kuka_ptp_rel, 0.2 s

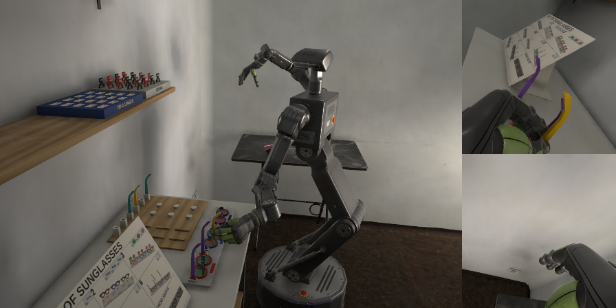R joints 118 43 -78 100 -95 97 -124, 481 -177 453, 0 0 -100, 100 0 0, 96, tips 15 -12 123, 21 106 124, 4 106 125, -13 107 122, -28 104 102. L joints 13 27 118 80 46 -64 4, 94 804 94, 88 35 -31, 36 -93 0, 0, tips 14 -41 124, 23 -55 125, 6 -54 125, -11 -43 56, -22 -42 51. Torso joints 454. Base. Camera -491 1716 782, 47 -81 -34, -86 -50 1

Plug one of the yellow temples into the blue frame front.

L: PTP_REL {A1 -0.05, A2 -0.01, A3 0.05, A4 -0.22, A5 0.12, A6 0.12, A7 -0.19}
